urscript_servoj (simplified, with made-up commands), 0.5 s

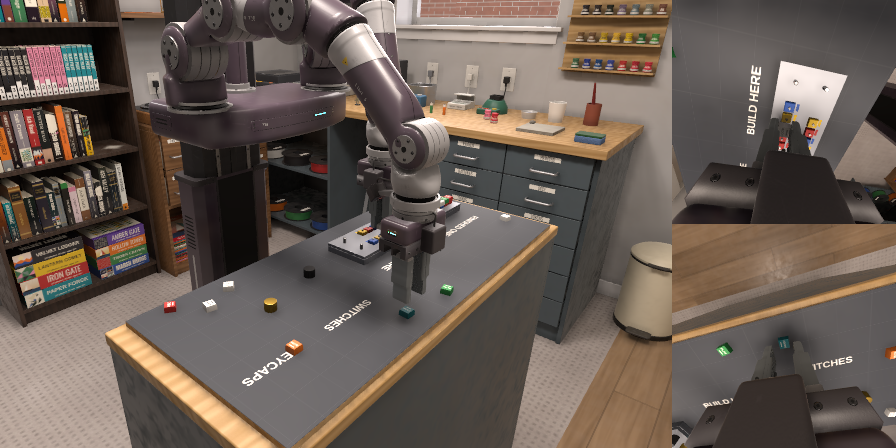R joints 1 64 14 57 0 45 3, 587 -202 904, 1 0 -100, -8 -100 0, 27. L joints -33 43 25 86 -1 26 -55, 416 -37 914, 1 1 -100, -100 -2 -1, 17. Torso joints 799. Base. Camera 917 -755 1283, -60 69 -40, 75 66 1
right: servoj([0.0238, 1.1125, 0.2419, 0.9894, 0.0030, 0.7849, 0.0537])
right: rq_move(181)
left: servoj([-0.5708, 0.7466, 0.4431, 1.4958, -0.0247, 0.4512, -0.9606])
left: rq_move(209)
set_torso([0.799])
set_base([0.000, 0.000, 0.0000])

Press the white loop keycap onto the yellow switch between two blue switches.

left: servoj([-0.5875, 0.7455, 0.4442, 1.4961, -0.0195, 0.4446, -0.9604])
left: rq_move(254)
set_base([0.000, 0.000, -0.0001])
